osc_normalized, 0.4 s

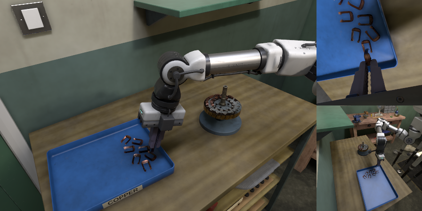R 604 207 104, -2 25 -97, 8 -96 -25, 7. Base. Camera 202 284 522, 79 -18 -58, -26 -97 -5

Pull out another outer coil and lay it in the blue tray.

[-0.071, 0.289, -0.293, 0.228, 0.018, -0.013, 1.00, 0.000, 0.000, 0.000]
